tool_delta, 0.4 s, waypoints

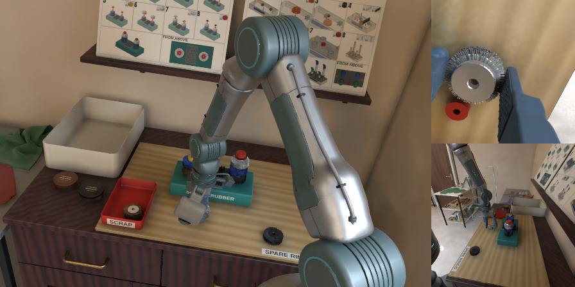R 42 814 875, 0 100 0, -12 0 -99, 56. Camera 855, 6 54 84, 99 -11 0

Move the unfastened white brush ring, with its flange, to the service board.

R500500516500500500512
